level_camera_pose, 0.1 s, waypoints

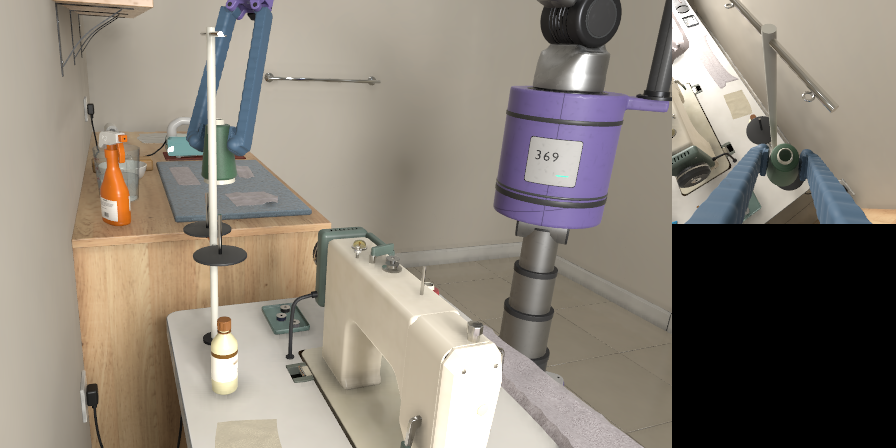R -204 178 1018, -13 90 -43, -95 2 33, 52. Camera 550, 2 31 95, 100 -5 0
R449545504487590457405502533052

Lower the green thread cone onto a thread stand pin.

R446545503483589458407500537043
